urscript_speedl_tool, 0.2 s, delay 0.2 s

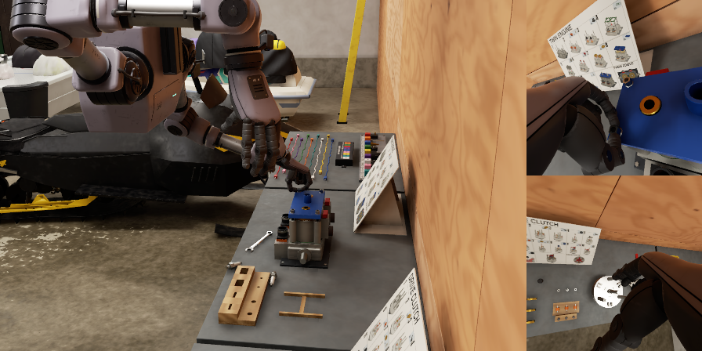R -36 301 1007, -35 89 29, 61 46 -64, 96, tips 15 -12 123, 26 105 124, 5 106 125, -16 106 122, -40 102 103. L 110 780 2017, 0 100 0, -87 0 -49, 1, tips 15 -33 108, 22 -55 110, 5 -43 69, -11 -40 61, -27 -37 56. Base. Camera 1753, -1 33 94, 100 2 0

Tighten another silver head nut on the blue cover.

speedl(in_tool([0.000, 0.000, 0.000, 0.00, 0.00, 0.00]), a=5) # right
rq_move(0) # right
set_thumb([0.000, 0.000, 0.000]) # right
set_index([0.000, 0.000, 0.000]) # right
set_middle([0.000, 0.000, 0.000]) # right
set_ring([0.000, 0.000, 0.000]) # right
set_little([0.000, 0.000, 0.000]) # right
speedl(in_tool([-0.001, -0.002, 0.000, 0.00, 0.00, 0.05]), a=5) # left
rq_move(252) # left
set_thumb([-0.012, 0.070, 0.033]) # left
set_index([0.005, -0.068, 0.043]) # left
set_middle([0.000, 0.000, 0.009]) # left
set_ring([0.000, 0.000, 0.000]) # left
set_little([0.000, 0.000, 0.005]) # left
set_base([0.000, 0.000, 0.00])
